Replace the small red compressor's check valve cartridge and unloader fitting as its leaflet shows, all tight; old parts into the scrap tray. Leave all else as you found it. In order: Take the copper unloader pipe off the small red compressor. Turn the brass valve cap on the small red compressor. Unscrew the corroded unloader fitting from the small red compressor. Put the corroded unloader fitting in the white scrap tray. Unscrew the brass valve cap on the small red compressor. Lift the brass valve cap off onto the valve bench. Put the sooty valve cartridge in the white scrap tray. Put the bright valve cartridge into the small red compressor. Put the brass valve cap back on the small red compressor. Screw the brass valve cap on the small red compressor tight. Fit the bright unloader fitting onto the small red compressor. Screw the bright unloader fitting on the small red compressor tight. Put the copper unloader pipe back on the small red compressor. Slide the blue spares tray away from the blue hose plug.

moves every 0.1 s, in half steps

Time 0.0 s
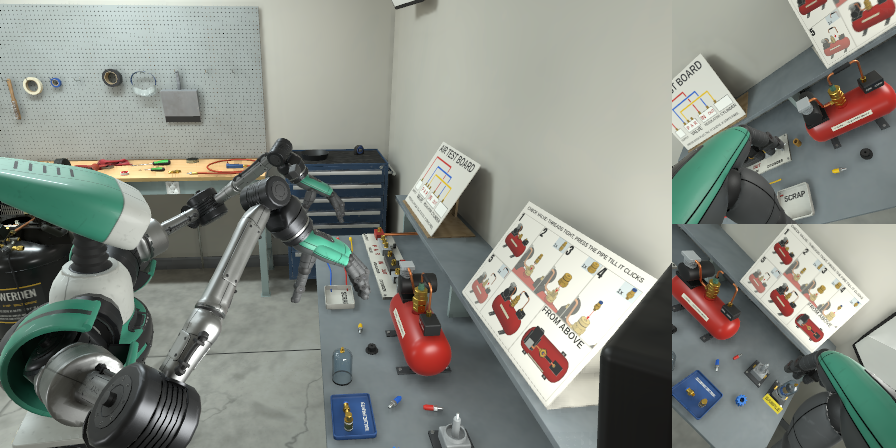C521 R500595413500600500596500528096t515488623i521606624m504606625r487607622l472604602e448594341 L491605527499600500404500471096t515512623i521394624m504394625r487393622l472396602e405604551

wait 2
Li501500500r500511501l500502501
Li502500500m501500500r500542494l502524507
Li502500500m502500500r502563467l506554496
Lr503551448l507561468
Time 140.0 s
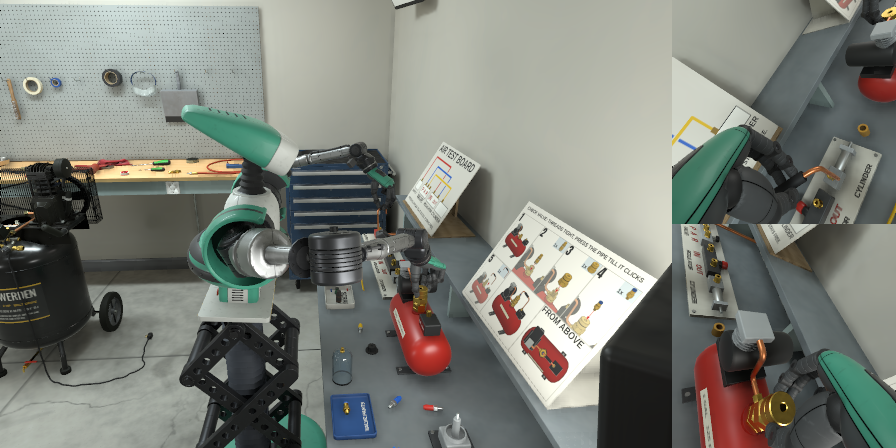C521 R563648506500600500566500575030t515523624i524568625m506568625r490541564l479540558e503581419 L543626616500600500410500544008t515465624i525443625m506442625r490457556l478458551e444598650

R499500498498564501500t501512498i499492498m500494498r500500497l500500498e507502506
R499502498498582501500t502514497i498490498m500492497l500500498
R499502498500596500500t502516496i498489497m500491497r500500497l500500498
R499502498497608499500t502519495i498488497m499490497r500500497l501501498
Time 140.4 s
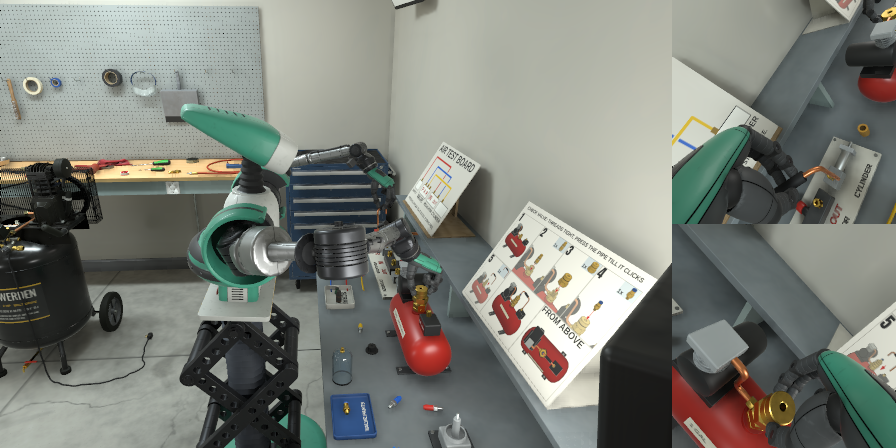C521 R563648506500600500597500525029t515524624i524568626m506568625r490541561l479540555e505579422 L543626616500600500410500544008t515465624i525443625m506442625r490457556l478458551e444598650

R500502500497618499500t502519495l500501498
R500502500497626499500r500501497l500501498
R500500500498628501500l500500498e550490609
R500500500498630501500
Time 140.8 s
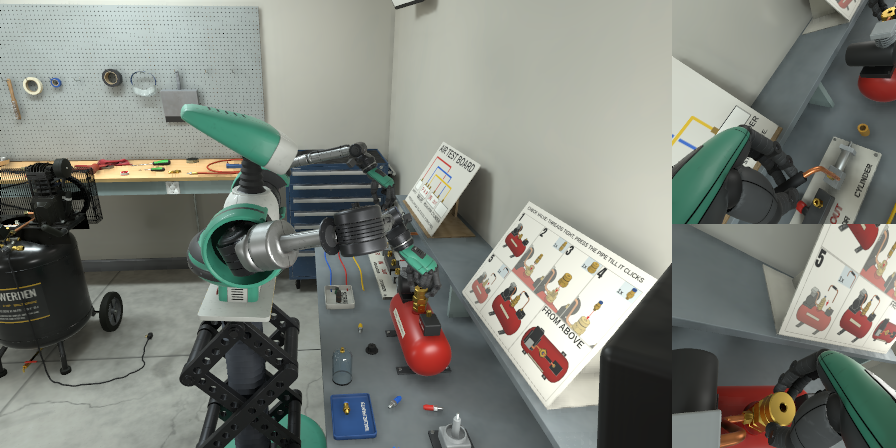C521 R563648506500600501582500442029t515523624i524567626m505567625r490541557l479541552e515577440 L543626616500600501410500544008t515465624i525443625m506442625r490457556l478458551e444598650

R500500500498630501500r499501498l500501498
R500500500496628502500e524500606
R500500500498628501500e515496601
R499498503498628501500
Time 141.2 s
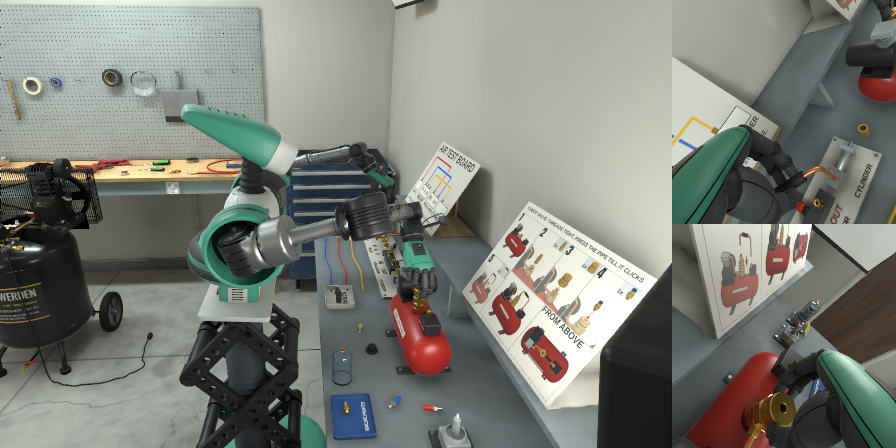C521 R563648506501600500506500400029t514523624i524567625m505567625r490542556l478542551e520577460 L543626616500600501410500544008t515465624i525443625m506442625r490457556l478458551e444598650

R499500503500630500500
R501498502501630502500
R501500502500628500500
R501500502500628500500e505530506
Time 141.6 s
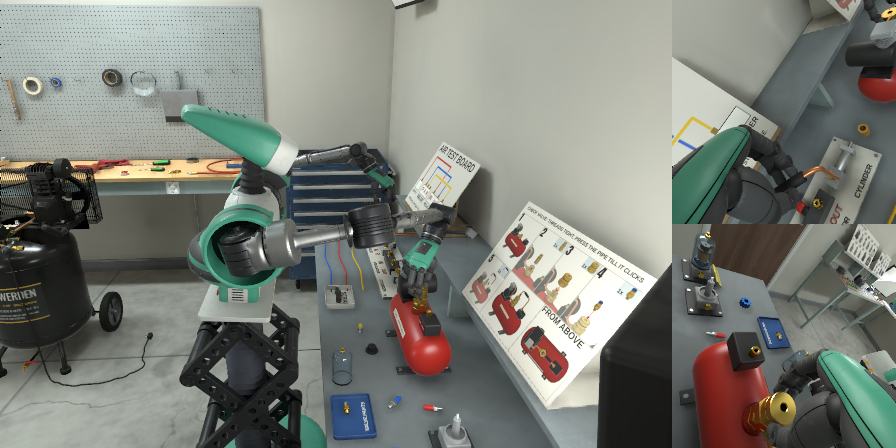C521 R562648506500600499426500433029t513524624i524567626m505568625r490542556l478542551e522586469 L543626616500600501410500544008t515465624i525443625m506442625r490457556l478458551e444598650

R501500502502628499500
R501500502502628499500
R503500501502630499500
R503500501502626499500t503517496i499490497m500492497r500501500 Lt502487496i498506498m500505498
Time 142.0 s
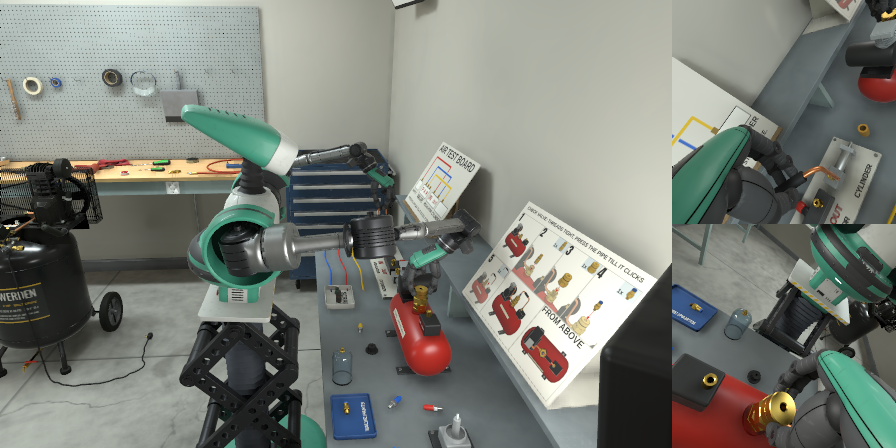C521 R562648506500600499401500515029t514524624i524567626m505567625r490542556l478542551e523589461 L543626616500600500410500544008t515465624i525443625m506442625r490457556l478458551e444598650

R503498501502588499500t501507499i499496499m500497499
R503498501503540501500t500499500i500501500m500501500r500499500
Rt500499500m500501500r500499500
R503500501502496499500t500498500i500502500m500501500
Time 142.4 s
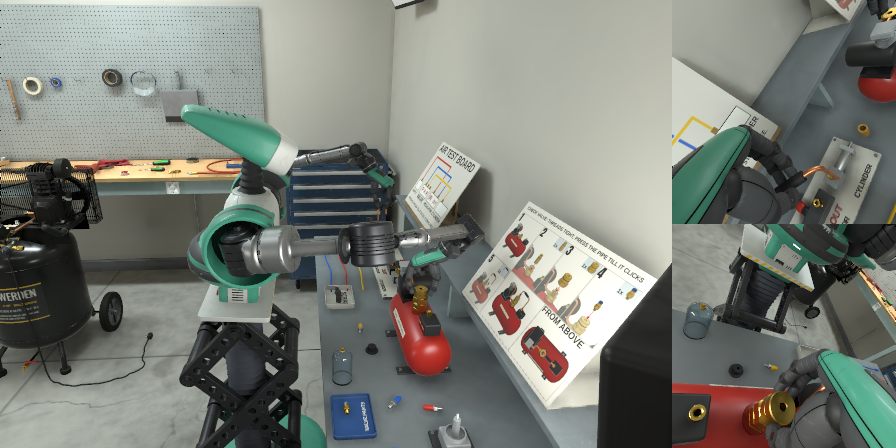C521 R563648507499600500409500542033t514522624i524569626m505570626r490542556l478542551e522589452 L543626616500600500410500544008t516465624i524442625m506442625r490457556l478458551e444598650

R500500500502458499500t500498500i500502500m500502500
R500500500502412499500t500496500i499504500m500505500l500500501
R499500503502382499500t501495500i499507499m500507499r500499504l500499501
R499500503500372500500t501497500i500505499m501505499l501498505e502490572
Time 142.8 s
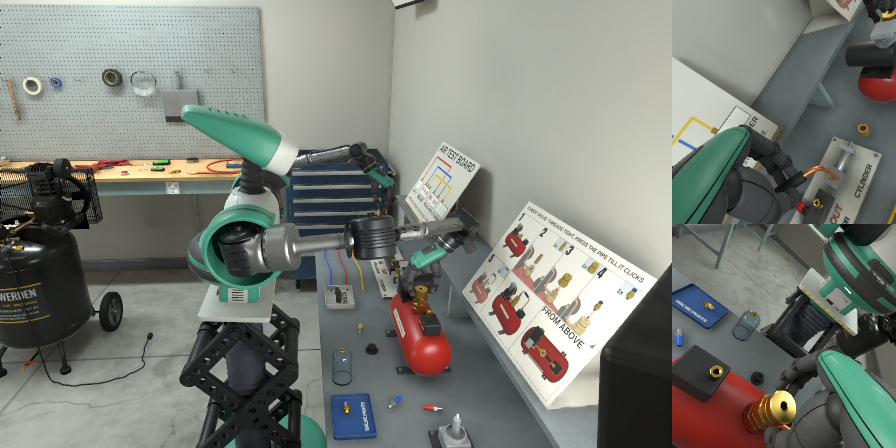C521 R563648507500600501402501483043t514518624i523575625m505576625r490541558l478541552e523590463 L543626616500600500410500544008t516465624i524442625m506442625r490457556l478458551e444598650

R498498501500370500500i500503500m501502500r500499507l500499503
R498498501500370500500l501499506
R499498498500372500500r500500504e491458504
R499500498498372501500i500499500r500500502l501499504
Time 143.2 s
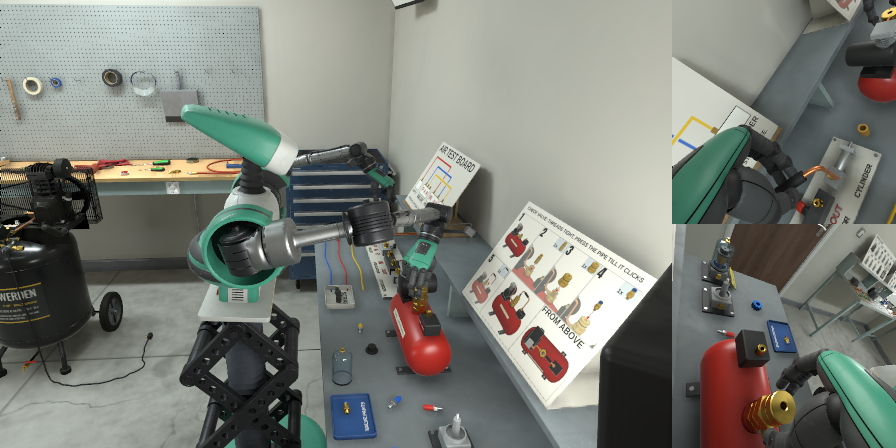C521 R563648507500600501452501412045t514517624i523577626m506576625r490540564l479539558e522584468 L543626616500600500410500544008t516465624i524442625m506442625r490457556l478458551e444598650

R499500498500372500500r500500502
R499500498500372500500
R499498498500372500500
R499500498500372500500e475460426
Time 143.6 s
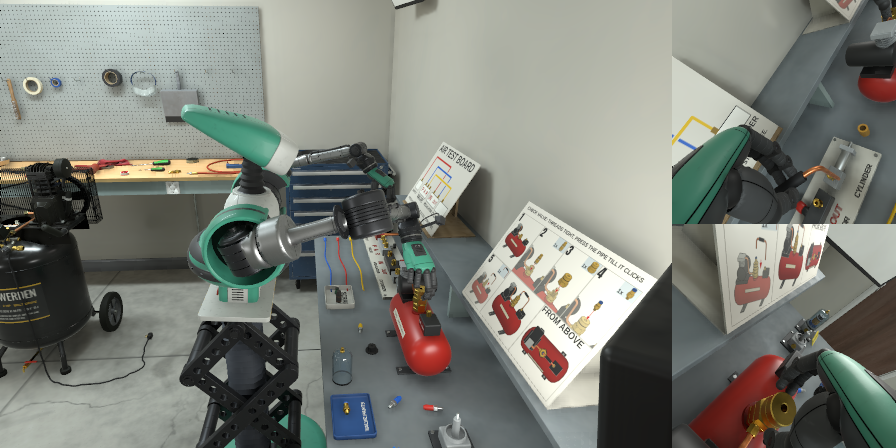C521 R563648506499600500539500408044t514517624i523576626m506576625r490540566l479539559e519576459 L543626616500600500410500544008t516465624i524442625m506442625r490457556l478458551e444598650

R499500498502374499500
R499500498502374499500
R497500499503374501500
R497500499503374501500e453508392
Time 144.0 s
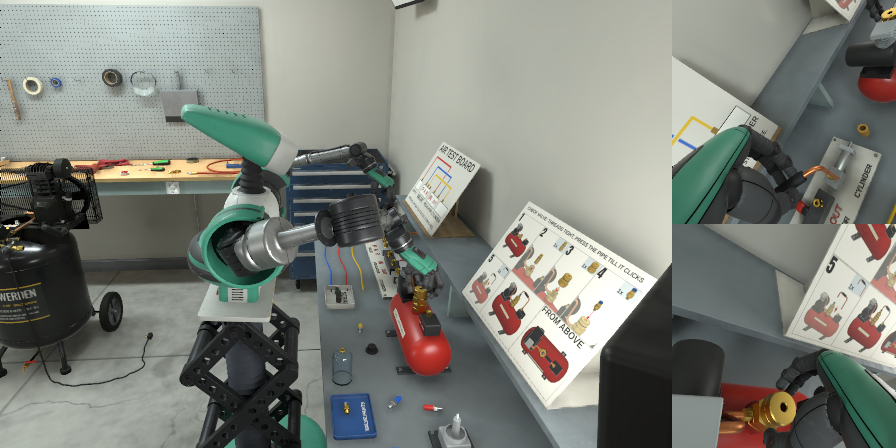C521 R563648506499600499596500472044t514517624i523576626m506576625r490540566l479539559e513572440 L543626616500600500410500544008t516465624i524442625m506442625r490457556l478458551e444598650

R499500498503376501500
R500500500502380499500i500499500m500499500
R502498499504392498500t501505500i500495500m500495500
R504498498504408500500i500495500m500495500
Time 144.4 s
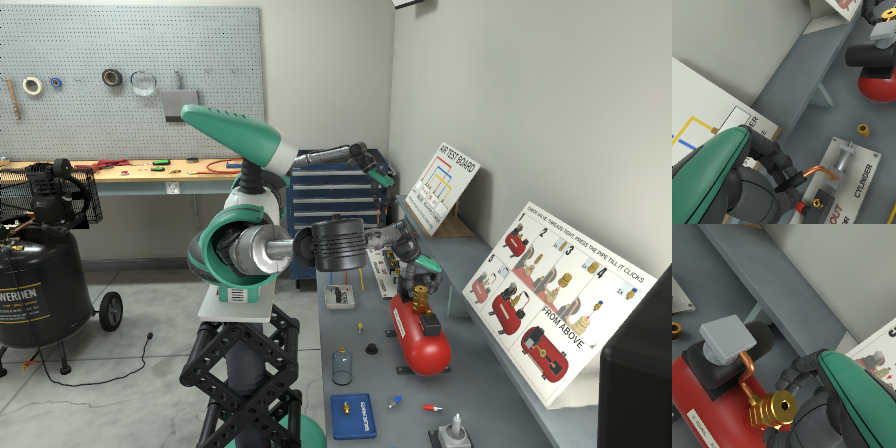C521 R562648506500600499587500549039t515519624i523573626m506574625r490540566l479539559e504576423 L543626616500600500410500544008t516465624i524442625m506442625r490457556l478458551e444598650

R504498498503418501500i500495500m500495500
R504498500503436501500t500504500i500495500m500495500e496520486
R504498500504466500500i500494500m500495500
Rt499500500i500499500m500497500
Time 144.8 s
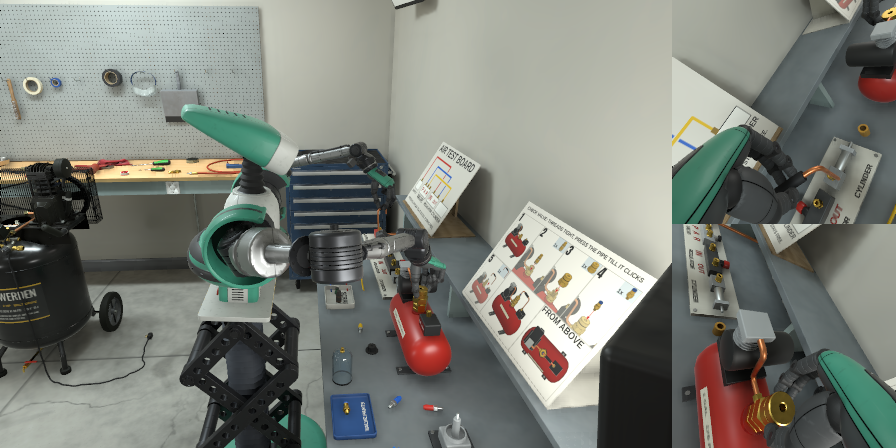C521 R563648506501600500563500577032t516522625i524569626m506568626r490540566l479539559e503580419 L543626616500600500410500544008t516465624i524442625m506442625r490457556l478458551e444598650

Rt500507499i500497499m500498499
Rt500516496i499493498m500495497r500500497l500500498
R500500500500500500500t501522494i499490497m500491496
Rr500500497l501500497
R500500500500514500500t501521494i499489497m499490497r500500497l501501497
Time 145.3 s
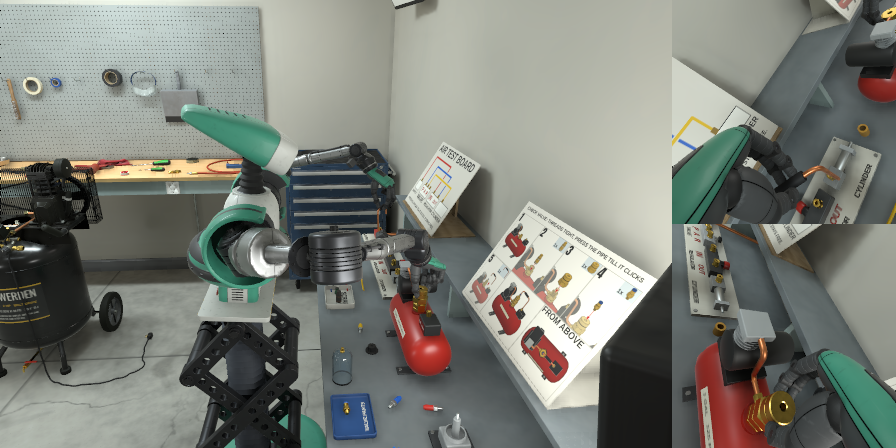C521 R563648506501600500564500577029t516524624i524568625m507568625r490540563l479539557e503580419 L543626616500600500410500544008t516465624i524442625m506442625r490457556l478458551e444598650

R500500500498544501500e503502503
R500500500498570501500r500500497l500500498e511518504
R499500498498586501500r500500497l500500498
R499500498500600500500
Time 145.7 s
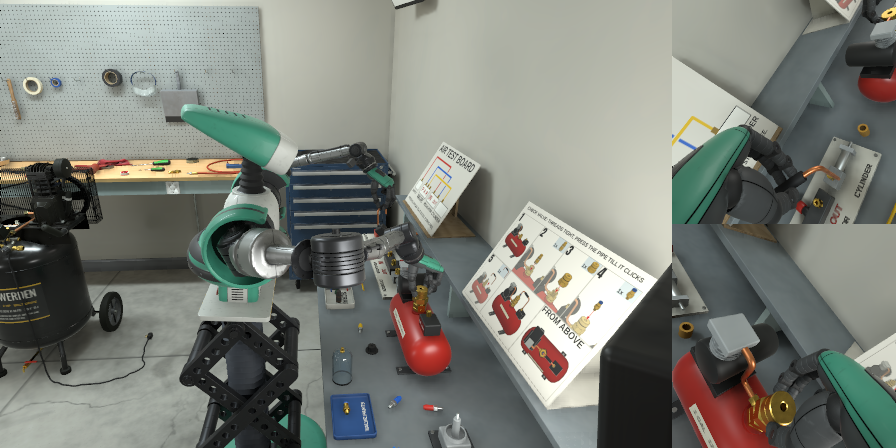C521 R563648506500600500589500545029t515524624i524568625m506568625r490540559l479539554e504582420 L543626616500600500410500544008t516465624i524442625m506442625r490457556l478458551e444598650

R500500500500612500500r500501498l500501498
R500500500498622501500
R500500500498626501500
R500500500497628499500r500501498l500501499
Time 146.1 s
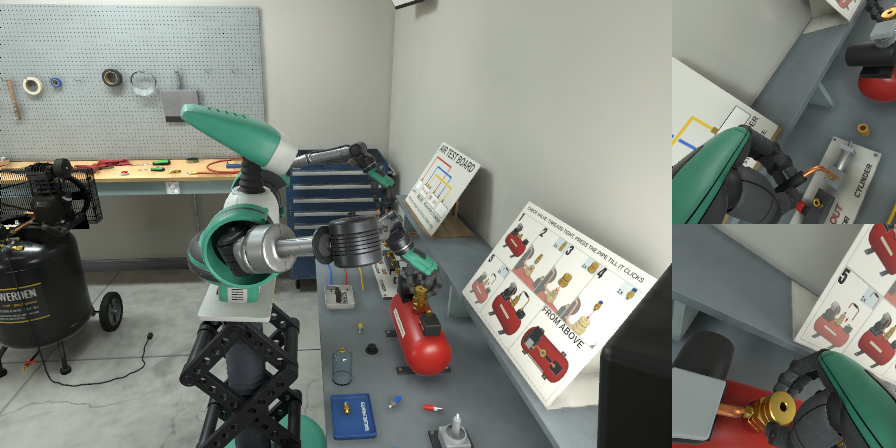C521 R563648506500600501590500456029t515524624i524568625m506568625r490541558l479540552e516579441 L543626616500600500410500544008t516465624i524442625m506442625r490457556l478458551e444598650

R502500499497630499500
R500500500496630502500e531496611
R500500500497630503500t503522494r499502499l500501499e517482609
R500498500499630503500
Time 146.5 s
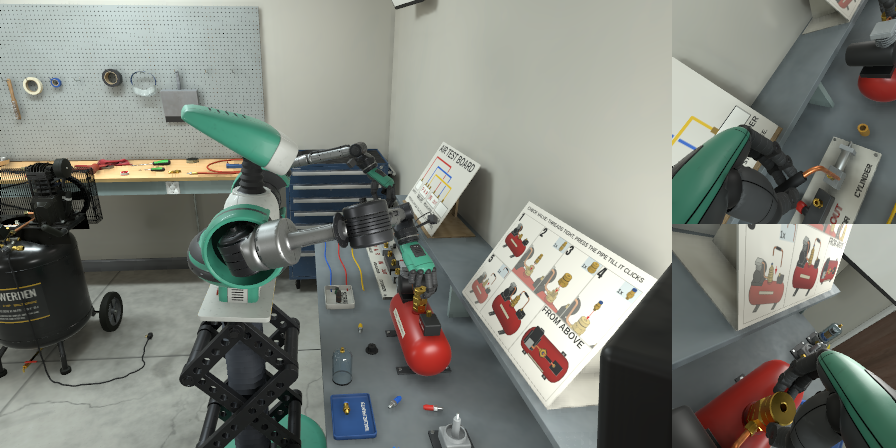C521 R563648506500600500532500405029t514524624i524567625m506567625r490542556l478542551e520578457 L543626616500600501410500544008t516465624i524442625m506442625r490457556l478458551e444598650

R501498502500630500500e513524573
R501498502500628500500
R501498502500628500500
R500498500501630502500t505521494e506534519
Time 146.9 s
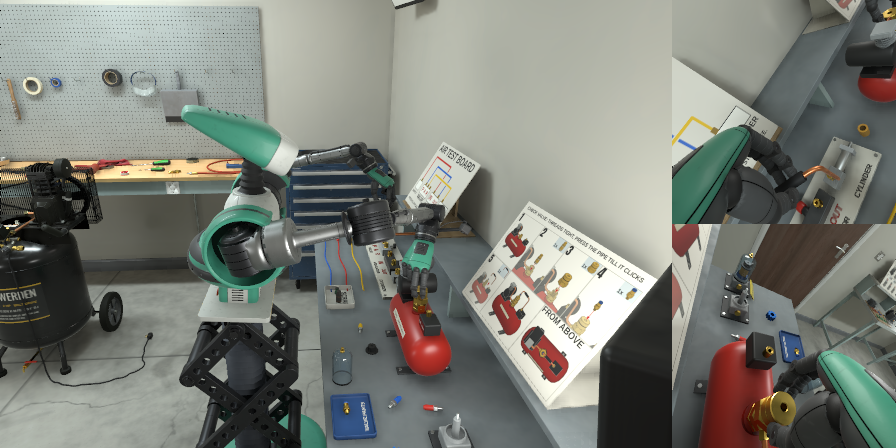C521 R563648506501600499447500415029t513524624i524567625m506568625r490543556l478542551e522585468 L543626616500600501410500544008t516465624i524442625m506442625r490457556l478458551e444598650

R500498500503630501500
R501498502502630499500 Lt501488496i499507497
R500500500502630499500
R502498499502630499500
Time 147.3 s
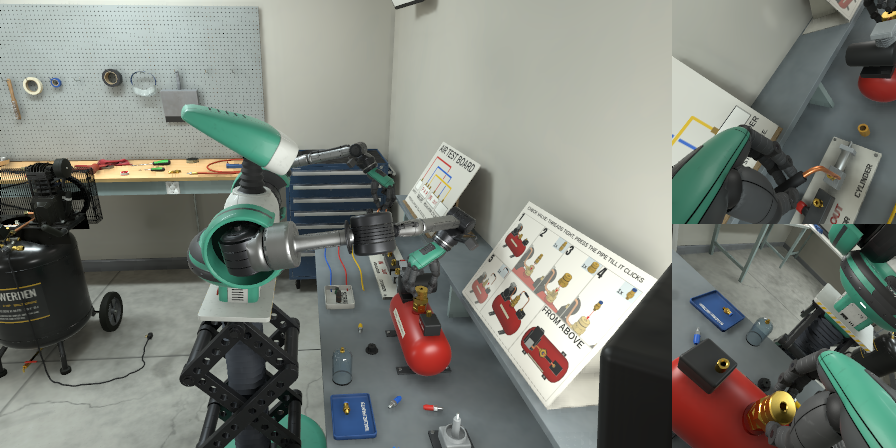C521 R562648507501600499401500488029t515524624i524568625m506568625r490543556l478542551e523589464 L543626616500600500410500544008t515465624i524443625m506442625r490457556l478458551e444598650

R502498499503618501500t503515497i498492498m500493498
R502498499504574500500t501504499i499498499m500498499
R500498500504530500500t500499500i500501500m500501500
R501498502t500499500i501501500m500501500
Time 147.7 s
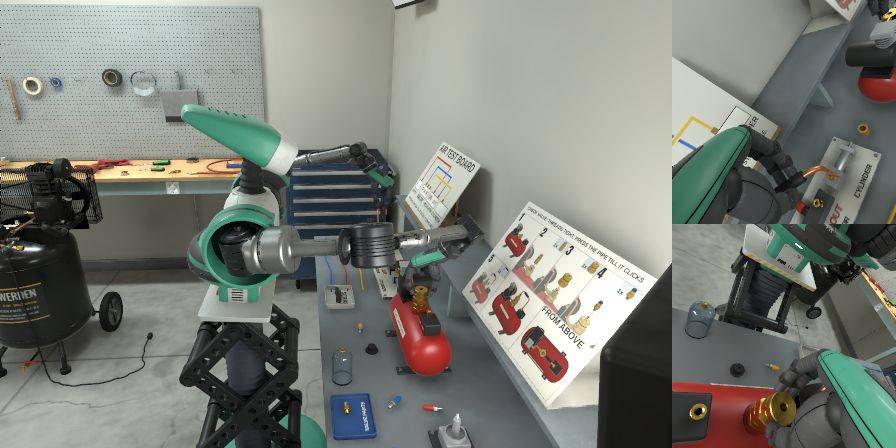C521 R562648506500600499409500541031t514523624i524569625m506569625r490543556l478542551e522589452 L543626616500600500410500544008t515465624i524443625m506442625r490457556l478458551e444598650

R503498501502488499500t501499500i501502500m500502500
R503498501502444499500t501498500i500503500m500502500
R500500500502400499500t501495500i500507500m500507500r500499502l500499501e510498579
R499500503502378499500i499506500m501507499r500498504l500499503
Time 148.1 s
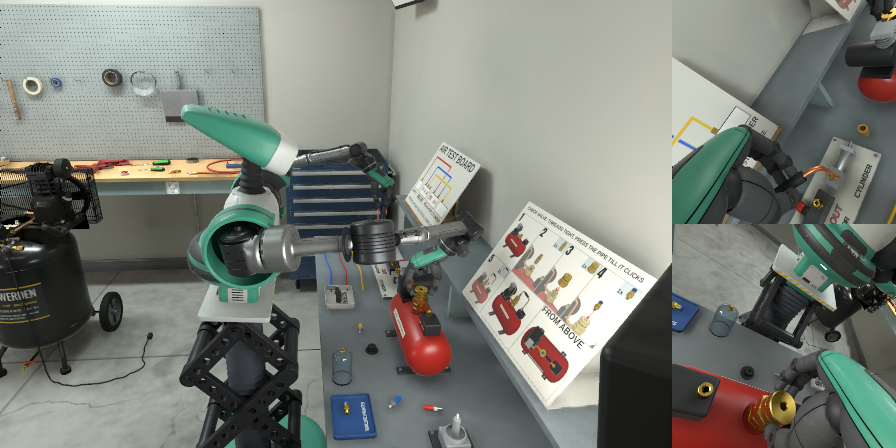C521 R563648506500600500400500508038t515520624i525573625m505573626r490543556l478542551e523590460 L543626616500600501410500544008t515465624i524443625m506442625r490457556l478458551e444598650

R499498503500372500500t500497500i499504500m501505500r501497505l500499504
R499498503500372500500m500501500r500499506l501498506
R498498501500370500500m500499500
R499498498500370500500i500499500r500500504l501500502e489454496
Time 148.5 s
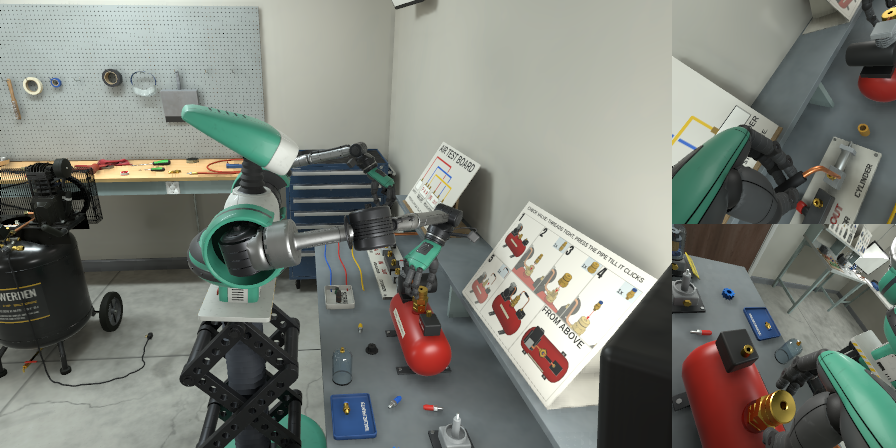C521 R563648507500600501430501428045t515517624i524577625m506577625r490541563l478540557e522586468 L543626616500600500410500544008t515465624i524443625m506442625r490457556l478458551e444598650

R499500498498372501500l500500502
R499500498500372500500r500500502
R499500498500372500500
R499498498500372500500r500500501
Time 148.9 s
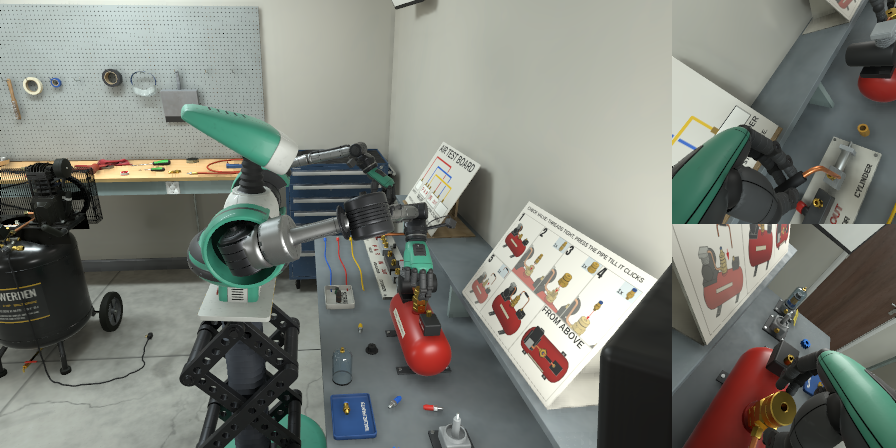C521 R563648506500600500513500401044t515517624i524576625m506577625r490541565l478540559e520577461 L543626616500600500410500544008t515465624i524443625m506442625r490457556l478458551e444598650

R499500498500374500500
R499500498502374499500e468472411
R499500498503374501500
R498500501503374501500
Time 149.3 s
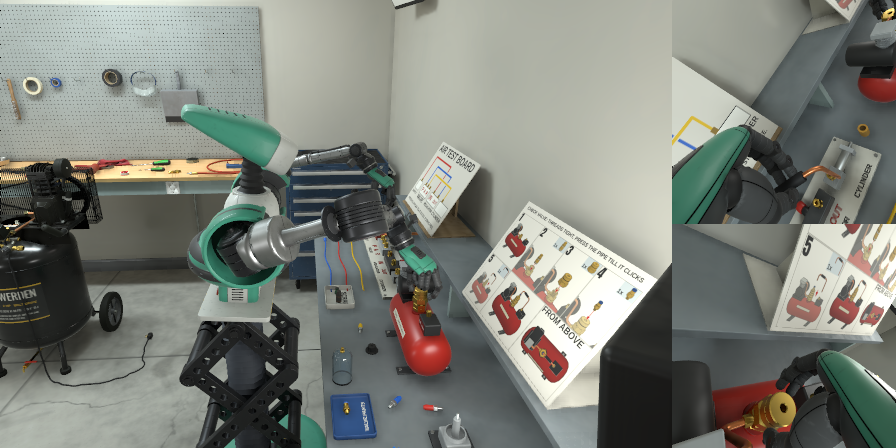C521 R563648506500600500585500448044t515517624i524576625m506577625r490540566l478540559e514571444 L543626616500600500410500544008t515465624i524443625m506442625r490457556l478458551e444598650

R499500498503374501500
R499500498503378501500e451520402
R501498497503384501500t500502500i500498500m500498500
R502498499504398498500t500505500i500495500m500495500
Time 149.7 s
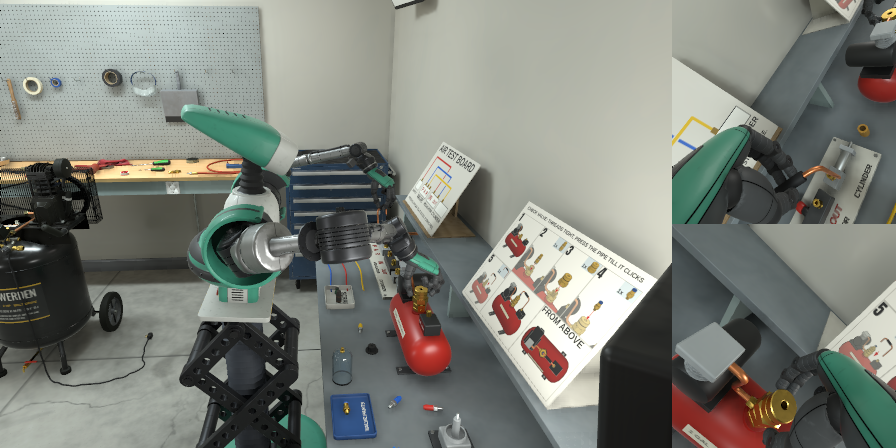C521 R562648506499600498595501530044t515517624i524576625m506576625r490540566l478540559e506575425 L543626616500600500410500544008t515465624i524443625m506442625r490457556l478458551e444598650

R504498500504412500500i500495500
R503498501504420500500t500504500i500495500m500495500
R504498500504444500500t500503500i500495500m500495500
R504498498503474501500t500503500i500495500m500495500
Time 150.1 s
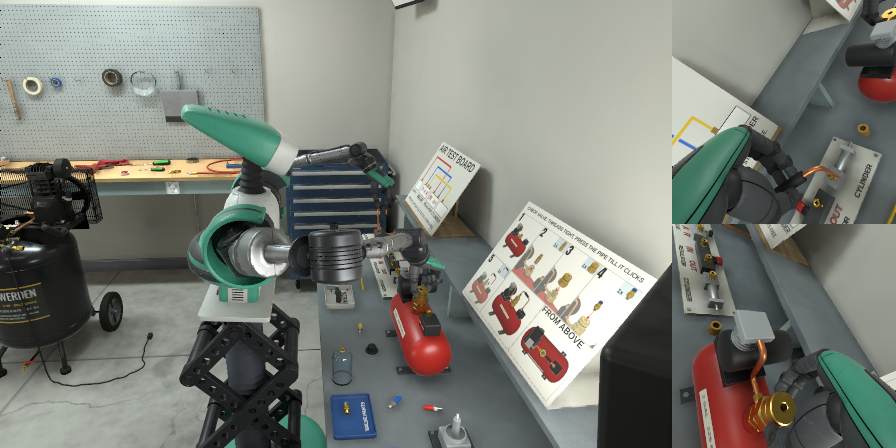C521 R563648506501600500565500576033t515522624i524570625m506570625r490540566l478540559e503580419 L543626616500600500410500544008t515465624i524443625m506442625r490457556l478458551e444598650

Rt500499500i500499500m500498500
Rt500506499i499497499m500498499l501500500
Rt500515497i499493498m500495498r500500497l501500498
Rt501522494i499490497m500491496
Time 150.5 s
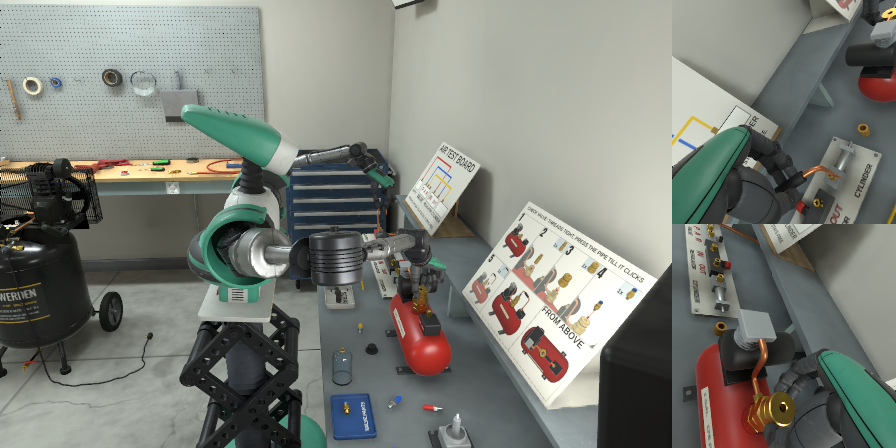C521 R563648506500600500563500577031t516523624i524568625m506568625r490540565l479540559e503581419 L543626616500600500410500544008t515465624i524443625m506442625r490457556l478458551e444598650

Rr500500497l501500497
R500500500500522500500t500521494i499488497m500490497r500500497
R500500500500552500500r500500497l500500498e501496502
R500500500499572498500r500500497l500500498e511518506
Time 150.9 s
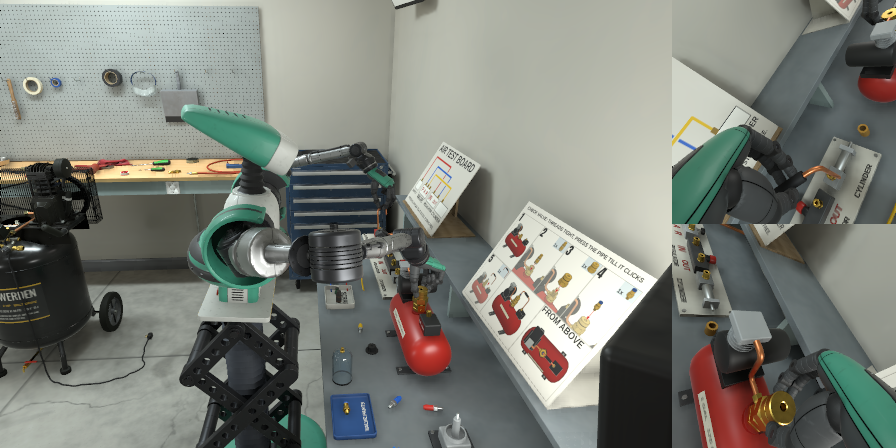C521 R563648506500600500575500566029t514524624i525568625m507568625r490540561l479540556e503580419 L543626616500600500410500544008t515465624i524443625m506442625r490457556l478458551e444598650

R499502498498588501500t502520494r500500497l500500498
R501502497498602501500
R502502499498614501500t504520495r500501497l500501498
R500500500497622499500
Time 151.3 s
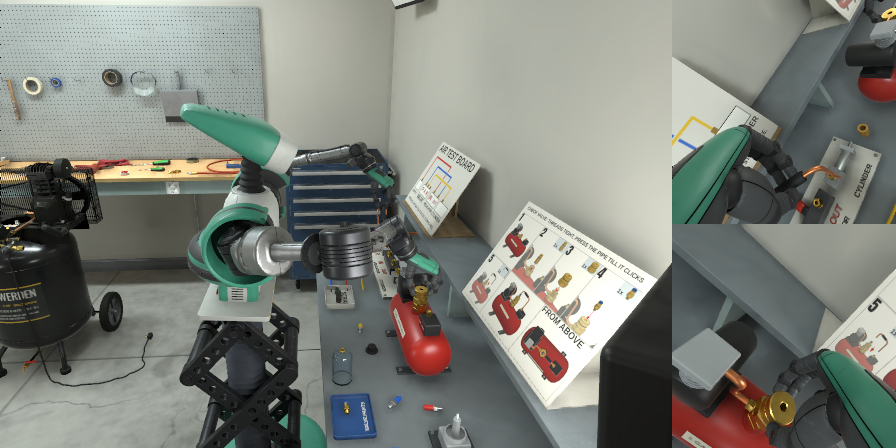C521 R563648506499600500600501505029t514524624i525567625m507568625r490540558l479540553e509580427 L543626616500600500410500544008t515465624i524443625m506442625r490457556l478458551e444597650

R500500500497628499500e552484606
R500500500498630501500i497490497r499501499l500501499
R500500500498630501500
R500500500498628501500t504522494r499501499l500501499e528494610
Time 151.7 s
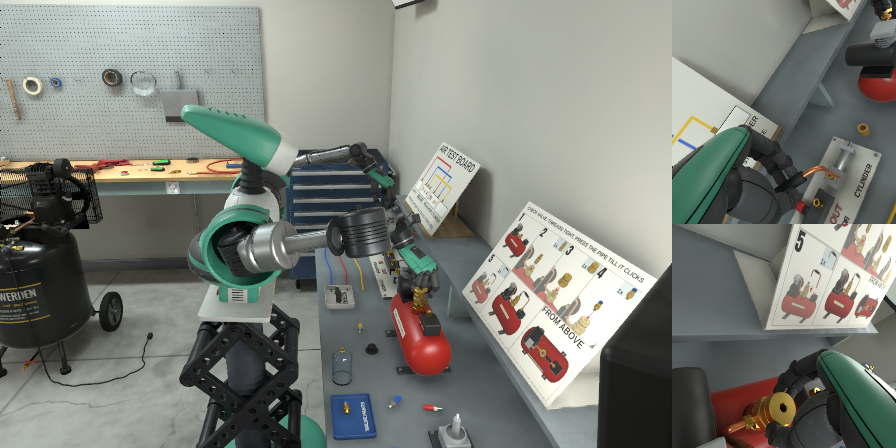C521 R563648506500600501566500425029t514523624i524567625m507568625r490542557l478541552e518580447 L543626616500600500410500544008t515465624i524443625m506442625r490457556l478458551e444598650

R500500500498628501500e517484609
R500498500498628501500
R501498502498630501500
R501498502501630502500
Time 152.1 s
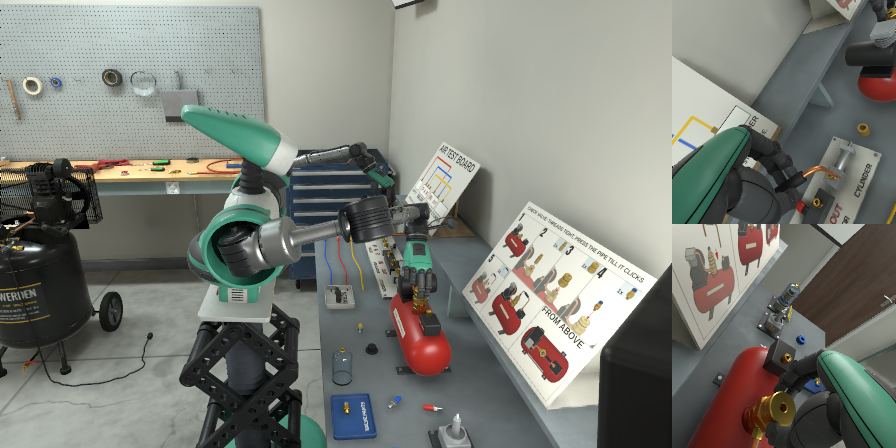C521 R563648506501600499484499401029t515524624i523567625m507568625r490542556l478542551e521581465 L543626616500600500410500544008t515465624i524443625m506442625r490457556l478458551e444598650

R501498502503630501500e509534535 Lt502487495i498506498
R500500500502628499500
R501500502500628500500
R501500502500630500500
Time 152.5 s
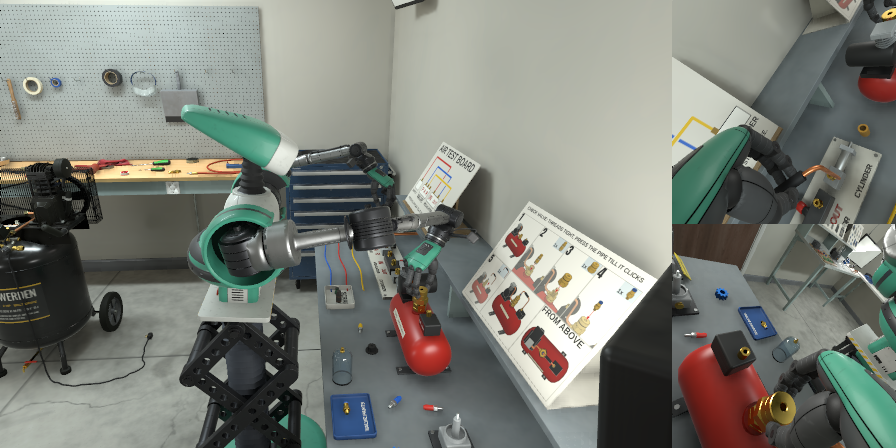C521 R562648506501600499413500450029t515524624i524568625m507568625r490542556l478542551e523588468 L543626616500600500410500544008t516465623i523442625m506442625r490457556l478458551e444598650

R500500500502630499500
R502500499502630499500e492498414
R502498499503610501500t502513497i499493498m499494498r500501500
R502498499503564501500t500502500i500499500m500499500r500501500
